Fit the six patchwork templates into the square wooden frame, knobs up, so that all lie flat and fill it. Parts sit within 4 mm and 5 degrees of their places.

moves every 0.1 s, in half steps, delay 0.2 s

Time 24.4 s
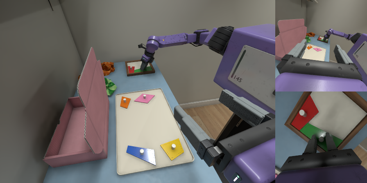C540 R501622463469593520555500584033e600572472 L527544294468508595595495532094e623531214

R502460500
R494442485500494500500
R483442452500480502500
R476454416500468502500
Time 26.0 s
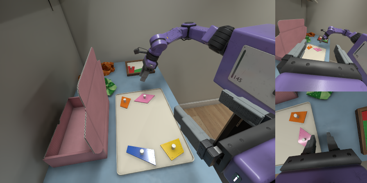C540 R498606404459591495486499599039e575559471 L527544294468508595595495532094e623531214

R525500369496456503500
R527500369496456503500e416452449
R530500369496454503500e417460441
R532502368496454503500
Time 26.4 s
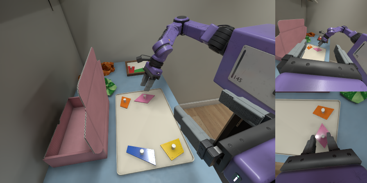C540 R502606380460590483459499591039e560549465 L527544294468508594595495532094e623531214

R535502370496454503500
R537504372494454503500
R541504371494454503500
R545506373494454503500
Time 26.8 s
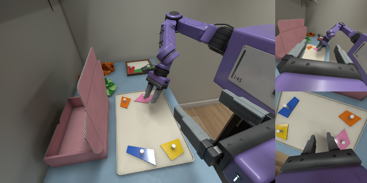C540 R507607357465589472436499577039e545542453 L527544294468508595595495532094e623531214

R547506374496456503500
R550510376496456501500
R556514379494456501500
R556516391494458501500
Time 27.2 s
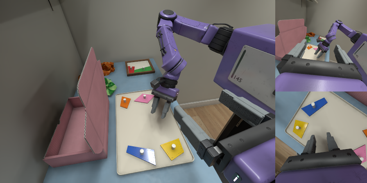C540 R515608335473588461417499556039e533538437 L527544294468508594595495532094e623531214

R555520414494464501500
R541516442496474501500
R522510471
R507504491498494500500
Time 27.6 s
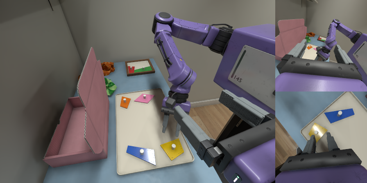C540 R526611314485587454405500531039e525539418 L527544293468508595595495532094e623531214

hold
hold
R500500500
R499512494
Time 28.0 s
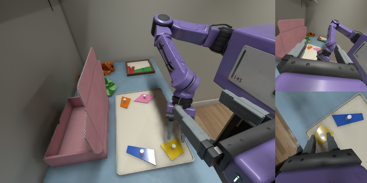C540 R528612312487587452404500527039e525539417 L527544293468508595595495532094e623531214

R496534488
R494550483
R494552483
R494540485
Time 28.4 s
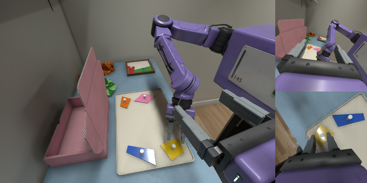C540 R528614311487587452404500527039e524540416 L527544294468508595595495532094e623531214

R497526490
R497514496
hold
hold
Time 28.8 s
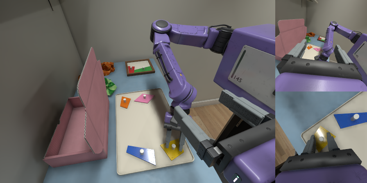C540 R526622308487587452404500527039e523544412 L527544293468508595595495532094e623531214

hold
R502500500500500500462
hold
hold
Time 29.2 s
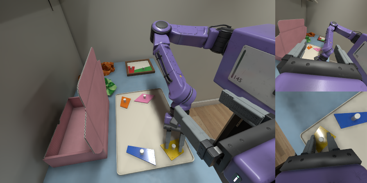C540 R526623308487587452404500527039e523545412 L527544293468508595595495532094e623531214

R500500500
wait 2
R500472500
R495448505500502500500
R476436528500512500500
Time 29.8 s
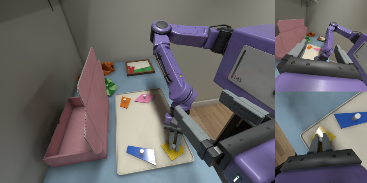C540 R527623308487587452404500527014e523545412 L527544293468508595595495532094e623531214

R453446555500524500500
R437458585500534500500
R432470606500538500500
R435480618502540500500e543500605
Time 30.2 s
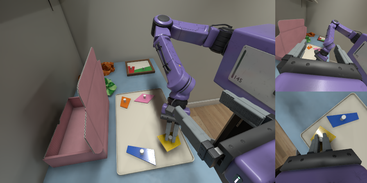C540 R521613314482587453406500535014e525540418 L527544293468507595595495532094e623531214

R438486624502540500500
R440488625502542500500
R443490627500542500500
R445492629500542500500
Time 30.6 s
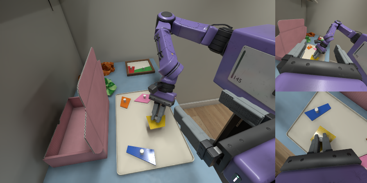C540 R510609334472587459418500557014e532539436 L527544293468508595595495532094e623532214

R447494630502540500500
R447494630502540500500
R449496632502540500500
R454498634502542500500
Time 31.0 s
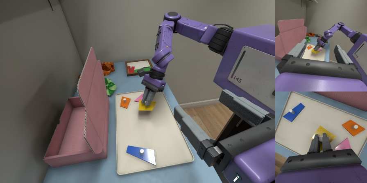C540 R500607357463587467434501576014e544543453 L527544294468508595595495532094e623532214

R456498633502542500500
R458500635502542500500
R458500635502542500500
R460502637502542500500
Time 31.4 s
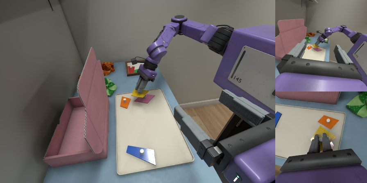C540 R492606381456587477455501589014e558549464 L527544294468508595595495532094e623532214

R462502638502542500500
R464502638502540500500
R467502640502540500500e548524514
R469502640502540502500e544518510
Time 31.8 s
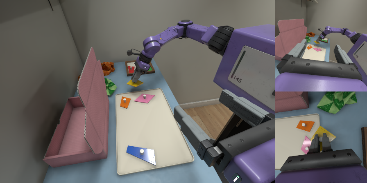C540 R485606405452587489479501598014e570557470 L527544293468508595595495532094e623532214

R473504641502542500500
R475504641502542500500
R477506640502542500500
R479506640502542502500
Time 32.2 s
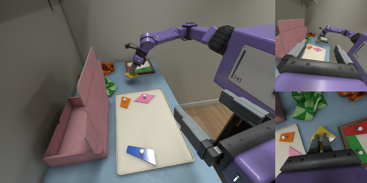C540 R480607429451587501504501600014e578561472 L527544294468508595595495532094e623531214

R481506640502540502500
R485506639502540500500
R487508641502540500500
R491512641502542500500
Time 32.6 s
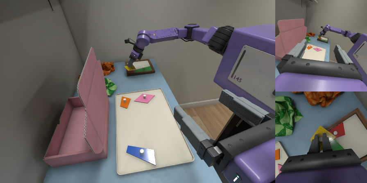C540 R476608454452587513528501596014e582563473 L527544294468508595595495532094e623532214

R496516636502542500500
R504518617502536500500
R508520592502528500500
R510514555502518502500
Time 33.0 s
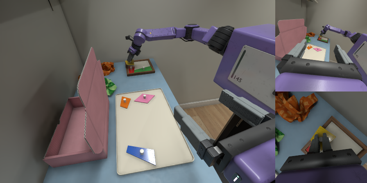C540 R475610479458587525551500586014e582563472 L527544294468508595595495532094e623532214

R506506525
R501500506500502500500
hold
hold
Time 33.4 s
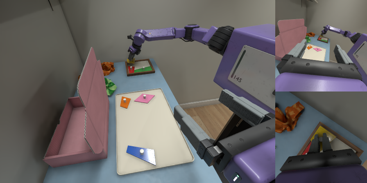C540 R476613488460587530560500580014e582564472 L527544294468508595595495532094e623532214

R500516500
R500530500500498500500
R500538500
R500534500
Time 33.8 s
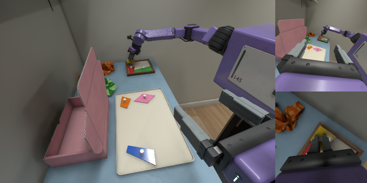C540 R476614488460587530560500580014e582563472 L527544294468508595595495532094e623532214

R498526500
R498520500
hold
hold
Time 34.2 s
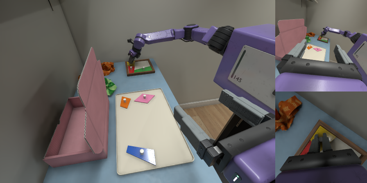C540 R476620488460587529559500581014e581563472 L527544294468508595595495532094e623531214

R498502498
hold
hold
R500502498500500500518
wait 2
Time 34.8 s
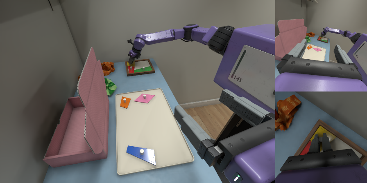C540 R476621488460587529559500580014e581563472 L527544294468508595595495532094e623532214

hold
R500494502500500500506
R500472500
R500448498500498500500
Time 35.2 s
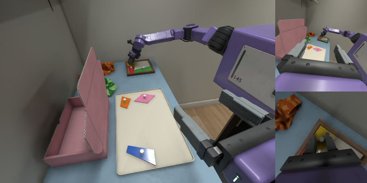C540 R476621488460587529559500580032e581563472 L527544293468508595595495532094e623532214

R503440479500486500500
R509446460500474500500
R514462438498464498500
R516472423497458496500
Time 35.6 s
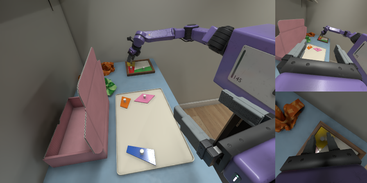C540 R476614487460587528557500582038e582564472 L527544294468508595595495532094e623531214

R517480415497456496500
R518484413499456496500
R520490412499456496500
R522492412499454496500
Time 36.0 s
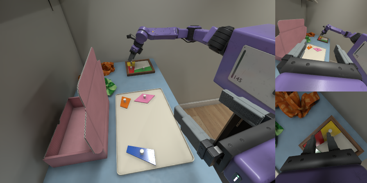C540 R479608475455588517536500593038e587565473 L527544294468508595595495532094e623531214

R522494410497454496500
R522494410497454496500
R522496412499456496500
R522496412500456498500
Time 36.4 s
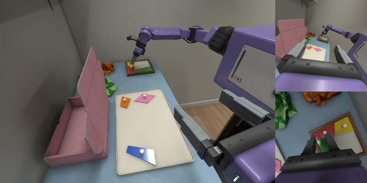C540 R482606459454589504509500600038e589567473 L527544294468508595595495532094e623531214

R522498412500456498500e496490501
R522498412499456496500
R522500412499456496500
R524502412499456496500
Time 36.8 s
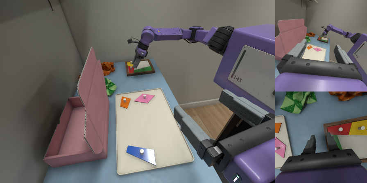C540 R486606443456589492482500598038e590566473 L527544294468508595595495532094e623531214

R524502412502454498500
R524502412502454498500
R525502414501454496500
R525504414501456496500
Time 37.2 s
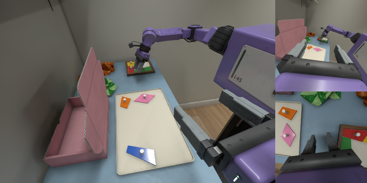C540 R490606427462590481455500590038e587564473 L527544294468508595595495532094e623531214

R525504414502456498500
R525506414500456498500
R527508416500456498500
R527510416502456498500
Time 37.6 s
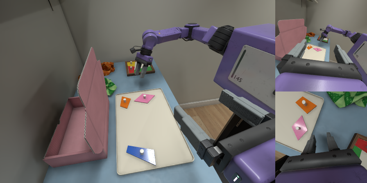C540 R495607410471592472430499571038e579561472 L527544294468508595595495532094e623531214

R525514416502456498500
R523516420502456498500
R521520433502462498500
R517522447502470500500
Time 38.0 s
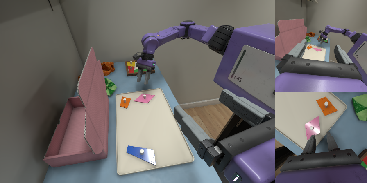C540 R499608396480592467415500553038e573557471 L527544294468508595595495532094e623531214

R510516470500482500500
R504508487
hold
hold
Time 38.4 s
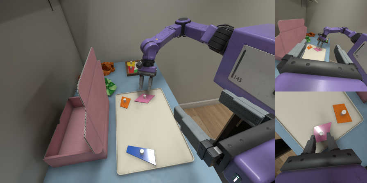C540 R502612386487593465406500535038e565553468 L527544293468508595595495532094e623531214

R497524492500498500500
R494546487
R494558483
R496550486
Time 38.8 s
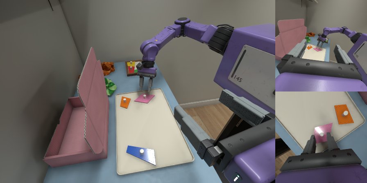C540 R502614385488593465406500533038e564553468 L527544294468508595595495532094e623531214

R499534492
R499520496
hold
hold
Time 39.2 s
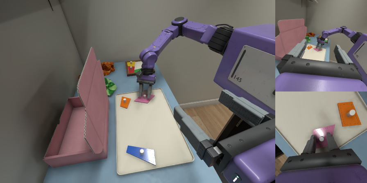C540 R501623383488593465406500533038e560552465 L527544294468508595595495532094e623531214

hold
R500500500500500500462
hold
hold
hold
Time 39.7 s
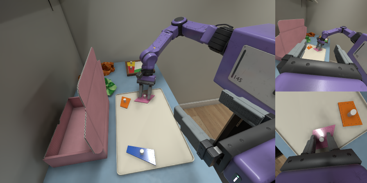C540 R501623383488593465406500533027e560552465 L527544293468508595595495532094e623531214

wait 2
R500472500
R500448502500502500500
R497438510500514500500
R497450523500526500500
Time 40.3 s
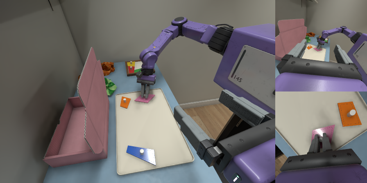C540 R501621383488593465406500533014e560552465 L527544294468508595595495532094e623531214

R493464537500538500500
R493472549500544500500
R491478556500546500500
R492482560500546500500
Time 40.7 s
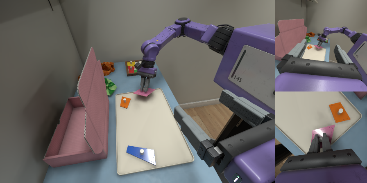C540 R500612387482593467412500548014e565553468 L527544293468508595595495532094e623531214

R490486560500546500500
R490488560500548500500
R492492562502548500500
R493492564502546500500
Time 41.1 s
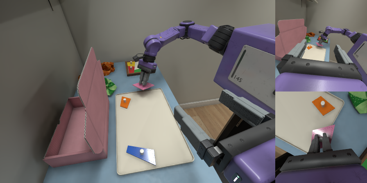C540 R499609399472592474432500574014e575559471 L527544293468508595595495532094e623531214

R493494564502546500500
R493494564500546500500
R495496563500548500500
R495496563500546500500
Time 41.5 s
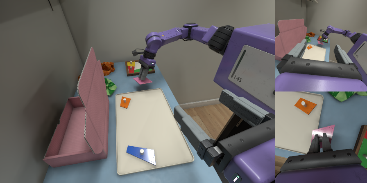C540 R497608411466593483457500590014e581562472 L527544294468508595595495532094e623531214

R495496563502546500500e521502503
R495498563502546500500
R495498563502546500500
R495498563500548500500
